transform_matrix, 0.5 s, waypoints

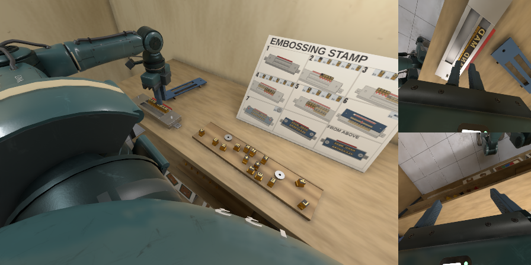R 260 -404 257, 0 0 -100, 0 100 0, 110. L 313 552 69, 0 1 -100, 89 45 1, 19. Base. Head 49 47. Camera 81 61 442, 45 52 -73, 76 -65 0
right matrix: -1.000 0.000 0.000 0.260 0.000 1.000 -0.001 -0.404 0.000 -0.001 -1.000 0.257; gripper: 0.110
left matrix: -0.454 0.891 0.004 0.313 0.891 0.454 0.009 0.552 0.006 0.008 -1.000 0.069; gripper: 0.019
base: 0.000 0.000 0.000
head: 0.861 0.817

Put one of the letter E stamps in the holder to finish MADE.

right matrix: -1.000 0.000 0.000 0.260 0.000 1.000 0.000 -0.404 0.000 0.000 -1.000 0.257
left matrix: -0.875 0.484 -0.001 0.344 0.484 0.875 0.005 0.408 0.004 0.004 -1.000 0.069
